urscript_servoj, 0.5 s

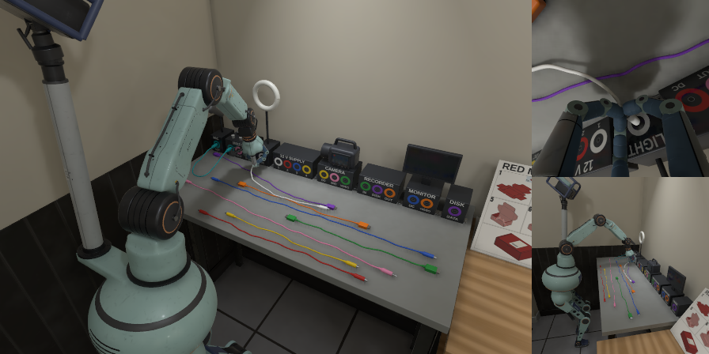R joints -12 40 86 -11 30 -6, 613 114 35, 29 -1 -96, 86 45 26, 0, tips 0 -2 131, 10 6 131, -7 4 131. Torso joints 269. Base. Camera -436 -607 786, 70 46 -54, 52 -85 -4
servoj([-0.2050, 0.6976, 1.4948, -0.1945, 0.5269, -0.1113])
rq_move(255)
set_thumb([0.000, -0.002, 0.131])
set_index([0.010, 0.006, 0.131])
set_middle([-0.007, 0.004, 0.131])
set_torso([0.269])
set_base([0.000, 0.000, 0.0000])

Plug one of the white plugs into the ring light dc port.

servoj([-0.2055, 0.7001, 1.5053, -0.2460, 0.4536, -0.0623])
rq_move(207)
set_thumb([0.000, 0.021, 0.108])
set_index([-0.019, -0.010, 0.097])
set_middle([0.020, -0.011, 0.098])
